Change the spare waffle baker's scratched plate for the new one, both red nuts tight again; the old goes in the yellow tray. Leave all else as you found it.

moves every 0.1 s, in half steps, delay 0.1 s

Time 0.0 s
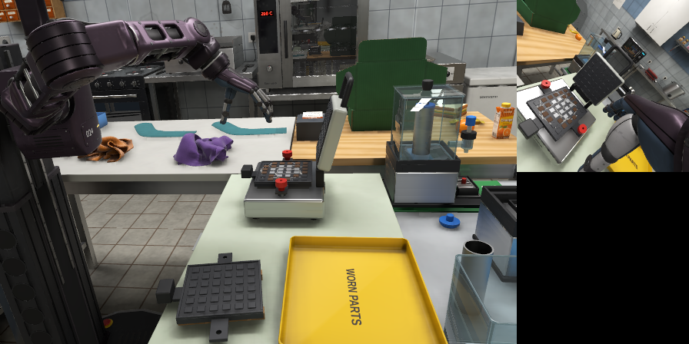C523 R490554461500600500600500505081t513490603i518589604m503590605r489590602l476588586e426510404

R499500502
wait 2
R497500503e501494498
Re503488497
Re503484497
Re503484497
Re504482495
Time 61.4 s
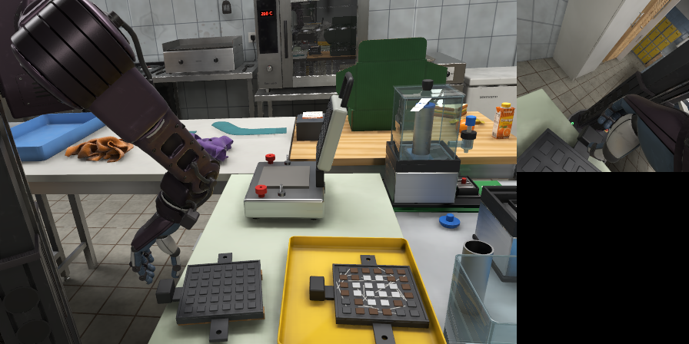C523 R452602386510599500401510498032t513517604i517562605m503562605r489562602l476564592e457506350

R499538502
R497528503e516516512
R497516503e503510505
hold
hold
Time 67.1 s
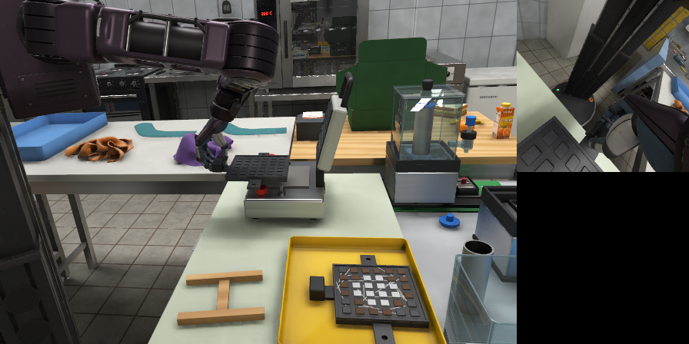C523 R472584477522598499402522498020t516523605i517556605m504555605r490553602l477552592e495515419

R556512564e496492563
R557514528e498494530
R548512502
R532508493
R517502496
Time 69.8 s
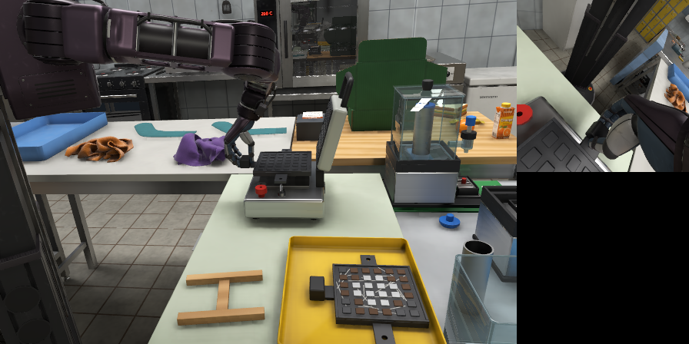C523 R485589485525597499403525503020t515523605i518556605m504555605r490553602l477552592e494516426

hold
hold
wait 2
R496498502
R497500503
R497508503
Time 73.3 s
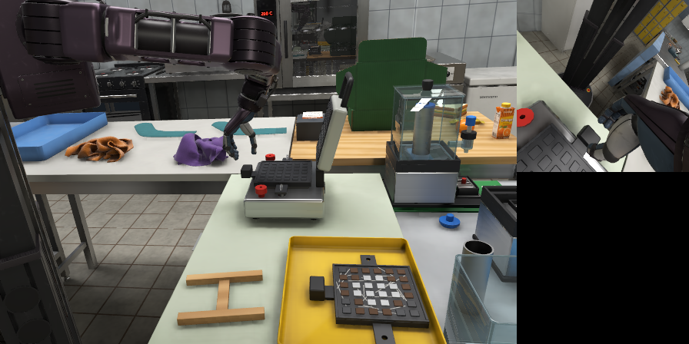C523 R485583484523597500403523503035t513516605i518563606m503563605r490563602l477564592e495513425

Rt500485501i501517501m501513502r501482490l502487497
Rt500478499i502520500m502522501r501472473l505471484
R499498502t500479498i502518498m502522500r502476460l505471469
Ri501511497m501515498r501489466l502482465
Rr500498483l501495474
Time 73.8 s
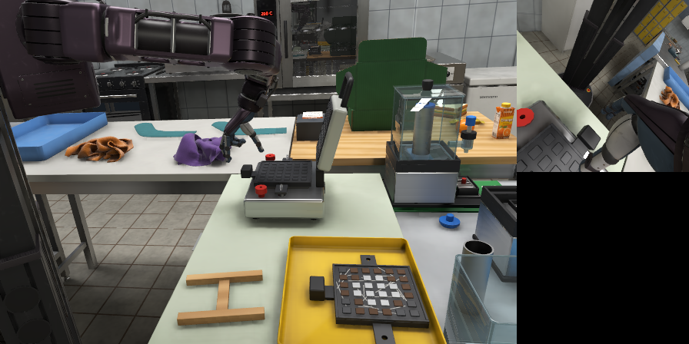C523 R486583484523597500403523503081t513491604i520587605m505588606r491533560l482532558e495513425

Rr500500496l500500489
Rr500500498l500500496
R497500500l501500498
R499498504500508500500t500516501i501490500m500487500r500501497
R505498512500522503500
R513496525500544506500t500514500m500487500
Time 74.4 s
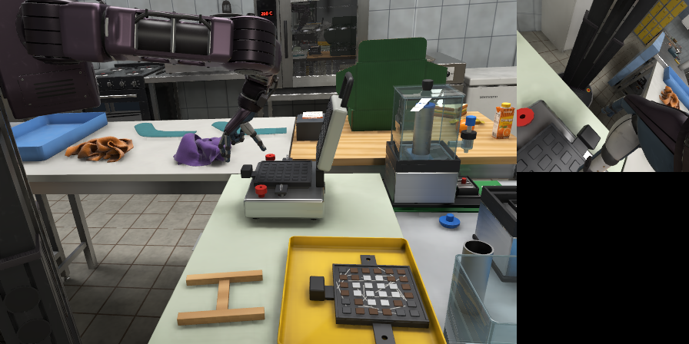C523 R486583485523597500403523506072t513497605i520581606m505583605r491534557l482532550e495513425

R521494537502568510500t500505500i500492499m500493500e500502500
R528492548504584511500t500505500i500496500m500495500
R531492550506592511500i500495500m500495500
R531492550508594509500t500507500i500499500m500498500r500500499
R532494549509596508500t500515499i499495500m500495500r500500498l500501498e502496489
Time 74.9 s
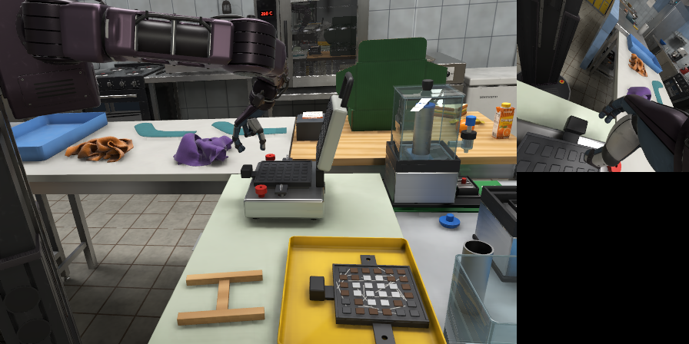C523 R492582494512599491422515561050t513509604i520571605m505571605r491534556l483532550e495515424

R532494549512596508500t500499500i500499500m500499500r500500499l500501500e504486493
R531496550513596506500t500496500
R528498548513594503500r500500501l500500501
R526502546511590502500e501478517
R521510540511574502500e498500514
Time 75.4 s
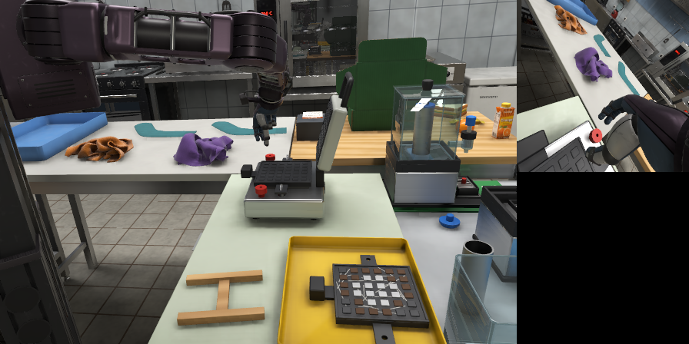C523 R499581505501600495487505599047t513510604i520569605m505570605r491534555l482533550e495510425

R513524527510552501500
R505530515506528500500
R500524506501512498500
R499512504
R499504502500502497500
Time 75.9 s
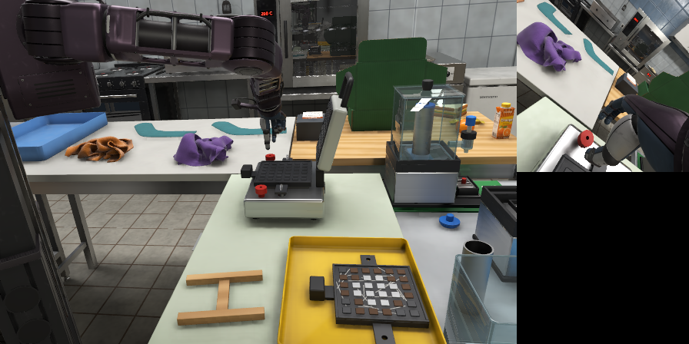C523 R502586510499600500519500598048t513509604i520569605m505570605r491534556l482533550e494514427

hold
R497498500
R497498500500500500500
hold
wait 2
R496518502t500506500i500495500m500495500
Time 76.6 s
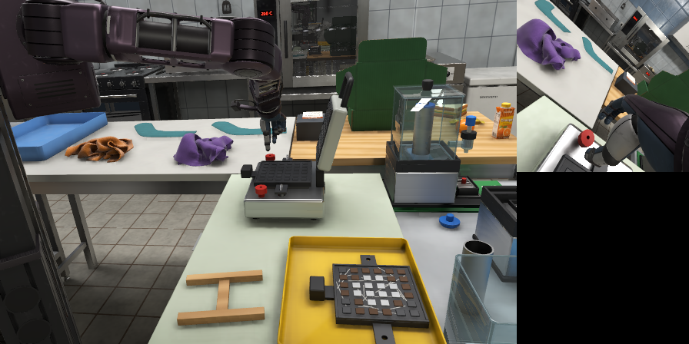C523 R502587510500600500520500598048t513509604i520569605m505570605r491534556l482533550e494514427

R496538502
R496552502i500495500
R496550502t500504500i500495500m500495500
R496534502t500504500i500495500m500495500
Ri500495500
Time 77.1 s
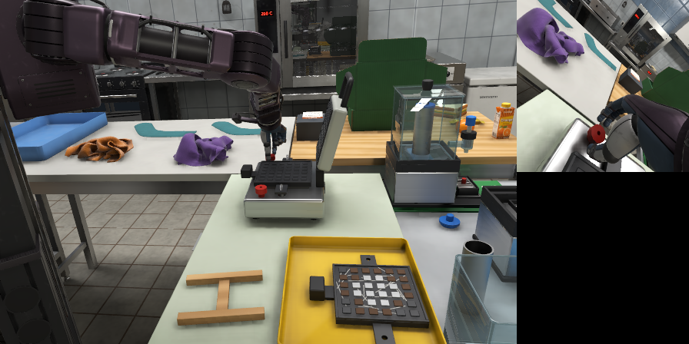C523 R502597510500600500520500598032t513517604i520561605m505562605r491534556l482533550e493521429

Rt500504500i500495500m500495500
Rt500504500i500495500m501495500
Rt500504500i500495500
R497494500t500504500i500494500m500495500
R497480500t500499500i500499500m500495500
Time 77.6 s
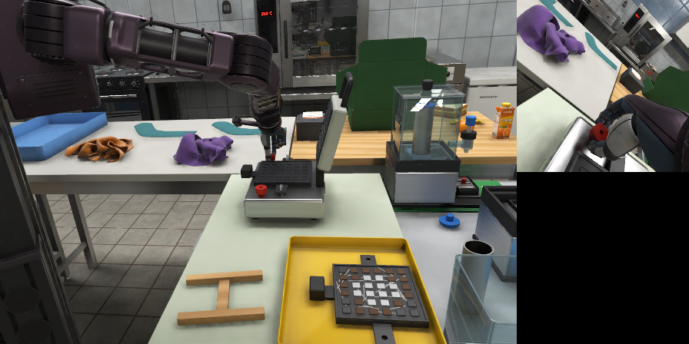C523 R502596510500600500520500598023t513520605i520555606m505556605r491534556l482533550e493521429

R499464502t500504499i499498499m500499499
R503446500t501512497i499495498m500497498r500500498l500500499
R510440498t501516496i499494498m500497498l501500498e511454491
R530450489t501514496m500496498r500500497e509460489
R548472484t501513497i499493498m500495498l501500498
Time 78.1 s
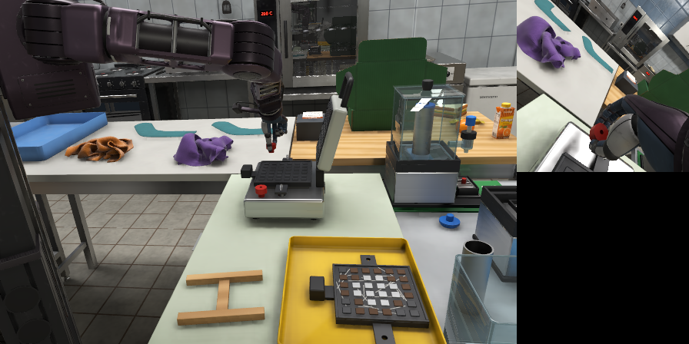C523 R505586510500600500519500598021t513522604i520555605m506556605r491534554l482533548e495513427

R553490482t501512497i499492498r500500498l500500498
R543496487r500500498l500500498
R525498492
R511498496t502512497r500500498l500500498
hold
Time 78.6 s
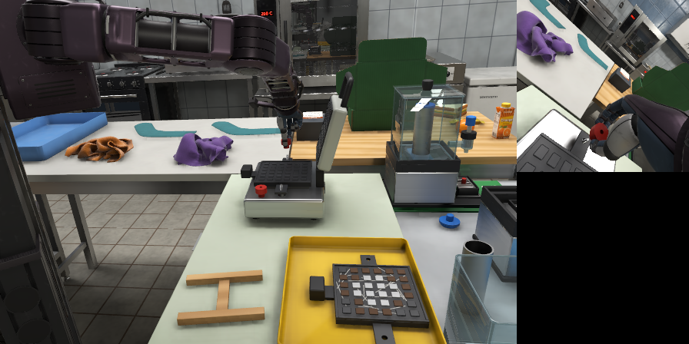C523 R514585507500600500519500598021t512522604i521555605m506556605r492534551l482533545e495513425

R499500502r500500498l500501498
hold
Rr500501498
hold
hold
Rr500501499l500501499
R497498500
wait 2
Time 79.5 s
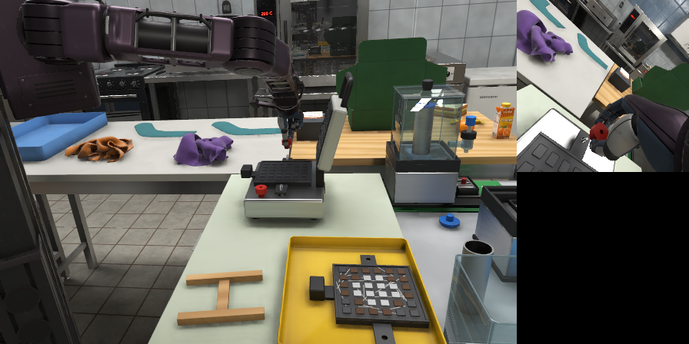C523 R514585507500600500519500598021t513522604i521555605m506556605r492535547l482535543e495513425

hold
R497512500
R497522500
R496528499
R496520502
R496516502
R497512500
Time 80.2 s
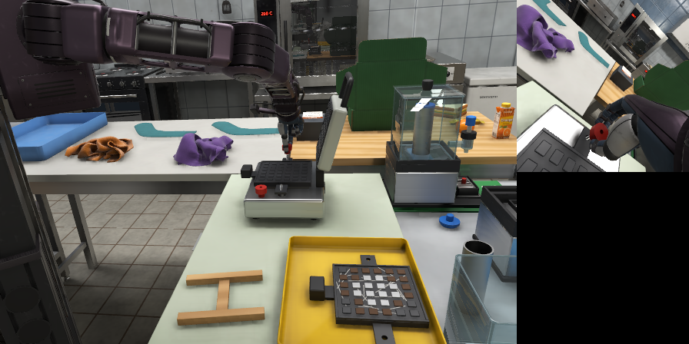C523 R514589506500600500519500598021t513522604i521555605m506556605r492535547l482535543e494517426

R497508500
hold
R497500500
hold
hold
R497506500500514500500
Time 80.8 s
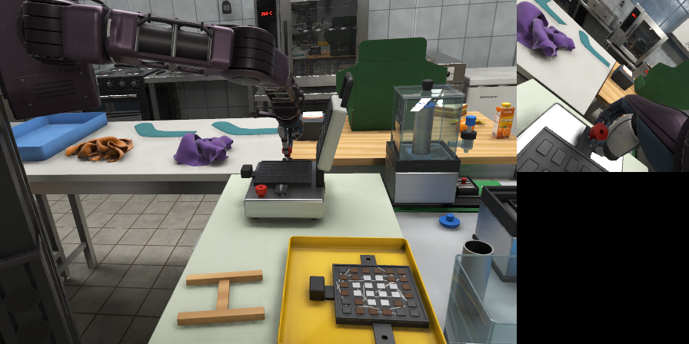C523 R514591507500600500519500598021t513522604i521555605m506556605r492535547l482535543e494518426

R497510500499528502500
R496510499499546502500t503512498r500501499
R497504500498556499500
R497500500501544498500t503513496i498491497m499493498
Rt504515496i498490497m499492498
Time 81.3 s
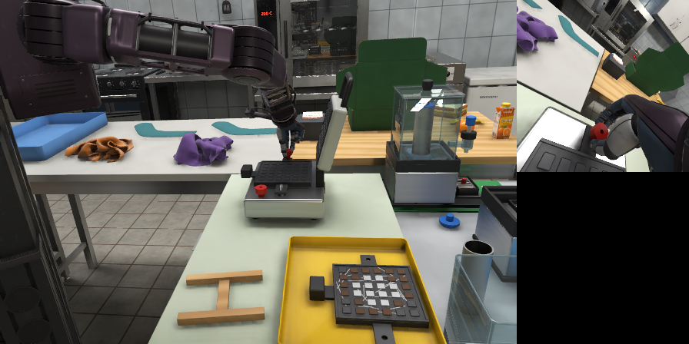C523 R514592507500600500550500587021t512522604i521555605m506556605r492536547l482535543e494519426

R497500500500506500500t504517495i498489497
Rm500492497
hold
hold
R496500499500498500500t502509498i499494499m500496499
Rt499500500i500501500m499500500
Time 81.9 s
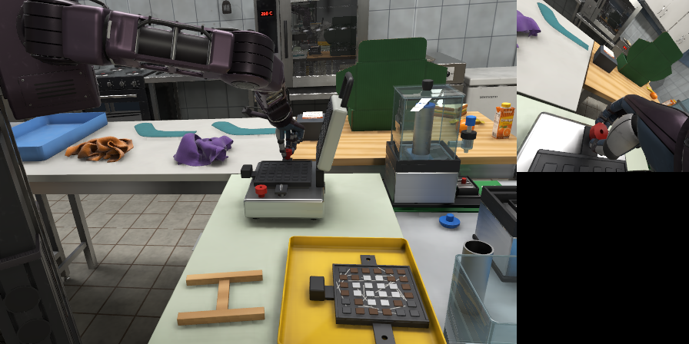C523 R514592507500600500552500586021t513522604i520556606m506556605r492536547l482535543e493519426

R497498500500498500500t500498500i500502500m500502500
R495498503500496500500t500496500i500504500m500504500
R485496524500488500500t500493500i500507500m500506500r500500501l500500501
R472496539500480500500t500495500m500506500r500497503l500500503
R463496513498476499500t500497500i500503499r500498505l500499503e502484507
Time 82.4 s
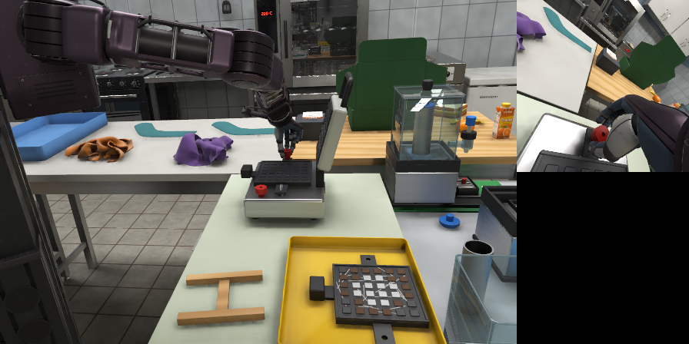C523 R511592511499600500544500590035t513516604i521563606m505563605r492534549l481535545e493519429

R469498468498476499500m500501500r500499503l501498505
R511498444500476500500r500500502
R559500450500478503500r500501503l500500502
R577498490500478500500l500500501
R561500534500480497500i499498500m499491498r500500503l500500501
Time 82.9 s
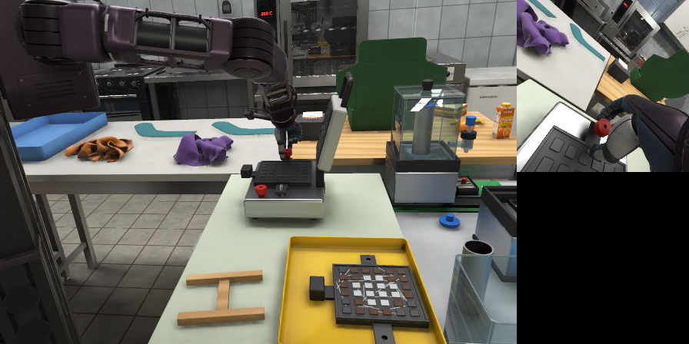C523 R518592504499600499526501597037t513515604i521565605m505564605r492535553l482533549e494514426

R501500554501482498500i498494500m500497499l501499502
R437498549t500501500i499498500m500499500l500500501
R414498511l500500501
R431498470r500500501e511458472
R493498449500500500500t506507500
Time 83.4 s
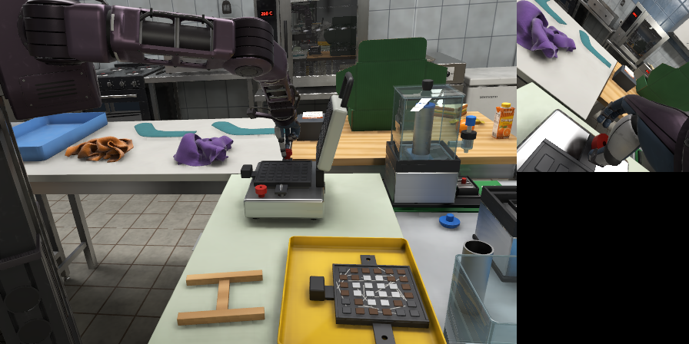C523 R509592508500600500520500598035t511514605i520562605m505562605r492534555l482533550e494513430

R559498456t502502500
R579500491
R559502530t499500500
R499502550
R436500547
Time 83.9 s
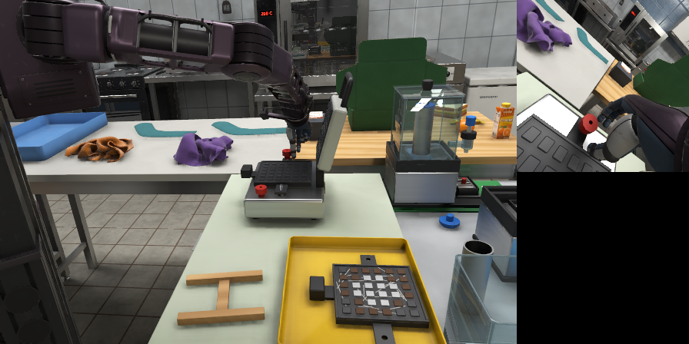C523 R519592508499600500520500598034t513516604i520562605m505562605r492534556l482533550e493517431

R416498512e506458505
R432498468t506503500e512468468
R493496449t508507500e510496451
R559498453t502502500e502526452
R579500491e494542495
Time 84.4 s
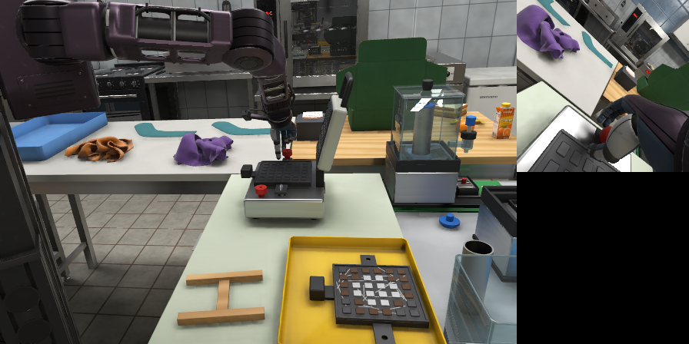C523 R512592504500600500519500598036t513516604i520562605m506568606r492534556l482533550e495513426

R562504529
R501502551
R437498549
R414498511
R430498468
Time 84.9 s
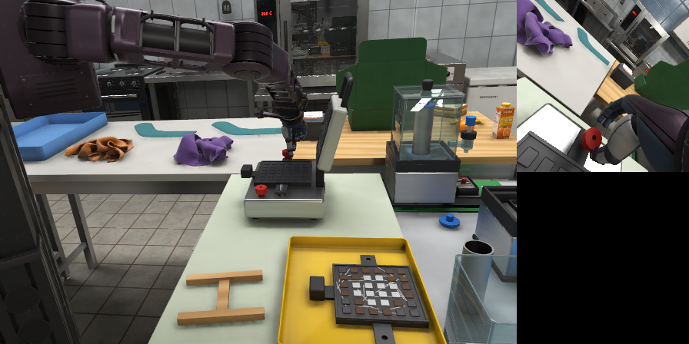C523 R512592510500600500520500598040t507510604i520562605m505562605r492534556l482533550e494513432

R491498450t508507500e509488450
R558498455t502502500e502522454
R579500491e494540495
R562502529t499500500e489540538
R501502551
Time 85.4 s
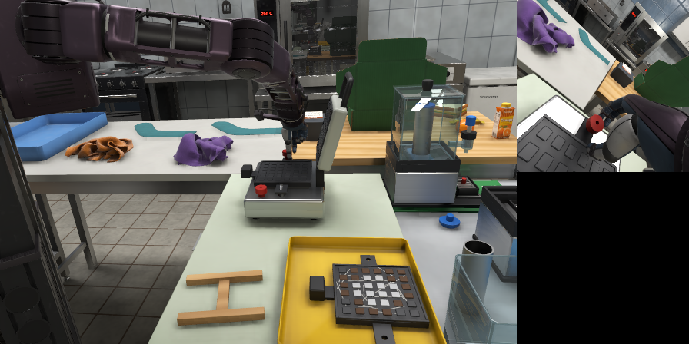C523 R519592505499600500520500598034t513516605i520563605m505563605r492534556l482533550e494517428

R437498549
R414498511
R432498468e512470465
R493498449t507507500
R559498453t502502500
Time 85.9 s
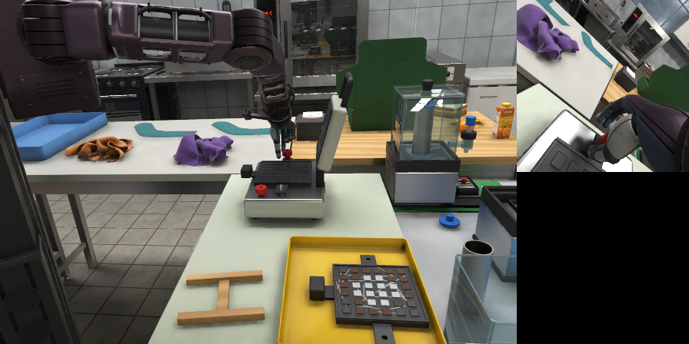C523 R509592505500600500520500598034t512516605i520562605m505562605r492534556l482533550e495512428

R579500491
R562502529t499500500
R501502551
R437498549
R414496511e506454505
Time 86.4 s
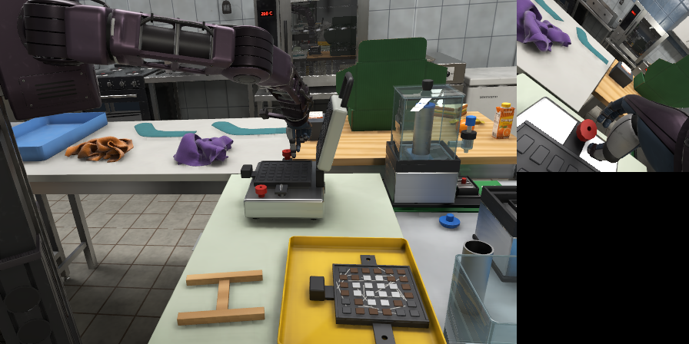C523 R517593510500600499520501598036t507513604i520562605m505562605r492534556l482533550e493516433

R430498468t506503500e510462467
R492498451t508507500e509496450
R558500455t502502500e502530454
R579500491e494544492
R562502529e487540534
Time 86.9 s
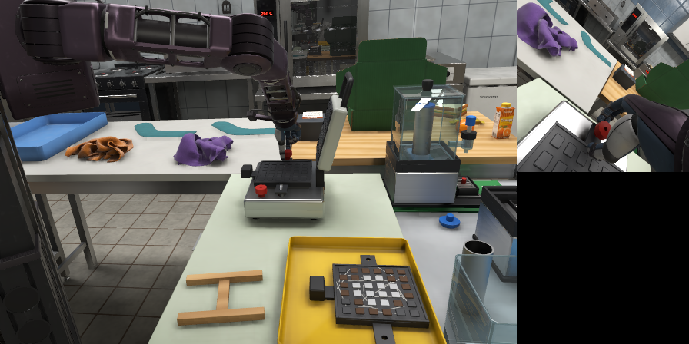C523 R517592504500600500520500598037t513516604i521566605m506564606r492534556l482533550e494516426

R501502551e490510549
R437498549
R414496511
R430496468e512468465
R493498449t507508500e509494450
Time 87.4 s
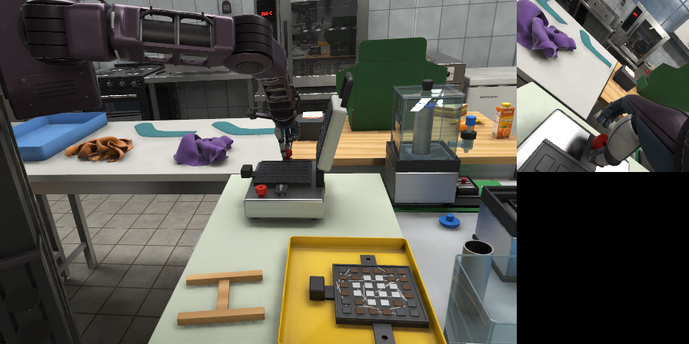C523 R509592508500600500520500598036t511514605i520562605m505562605r492534556l482533550e494512431

R560500454t502502500e503522460
R580502493t500501500
R562502529
R526502543
R504498532
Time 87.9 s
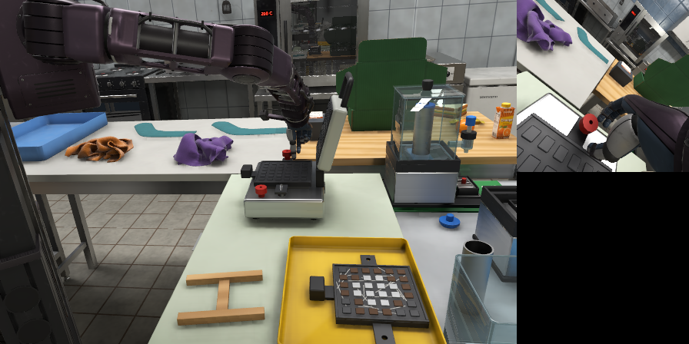C523 R521593508499600500520500598033t513517605i520562605m505562605r492534556l482533550e493518431

hold
hold
hold
hold
hold
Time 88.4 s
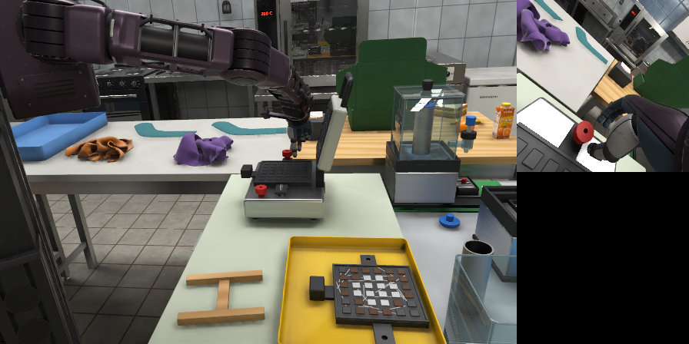C523 R521593509500600500520500598033t513517605i520562605m505562605r492534556l482533550e492519432

R497498503
R497498503
hold
hold
R490498502
R454498511
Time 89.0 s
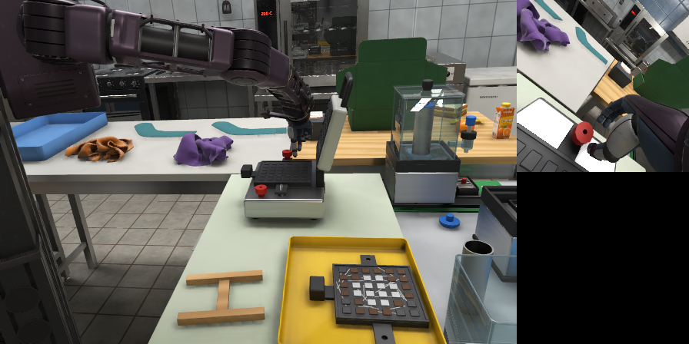C523 R520593509500600500520500598033t513517605i520562605m505562605r492534556l482533550e492519433

R420498513
R418500488t502500500
R447498460t512504501e511476459
R517498449t508505500e507504448
R573500465t502502500e499532467
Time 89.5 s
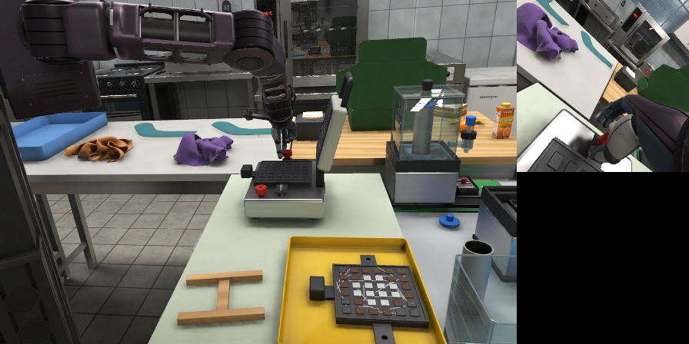C523 R509592506500600500520500598034t513515605i520562605m505562605r492534556l482533550e495512427

R576502507t499501500e491540513
R541504541t498500500e486530544
R472500555
R423498537e501466530
R420496492e509460484
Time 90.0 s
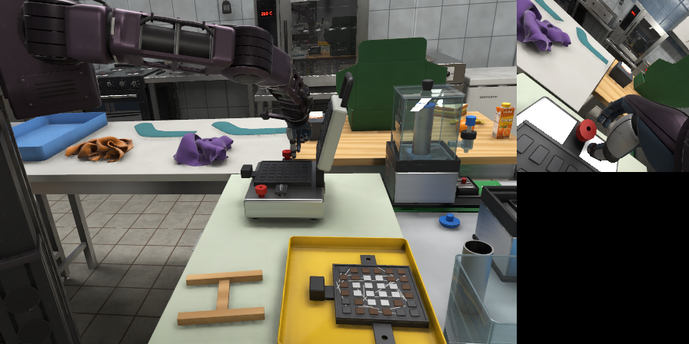C523 R515593510500600499520501598039t504511604i520562605m505562605r492534556l482533550e493515433

R449496458t510506500e511476454
R522498447
R573502465t502502500
R577502508
R541502541t499500500
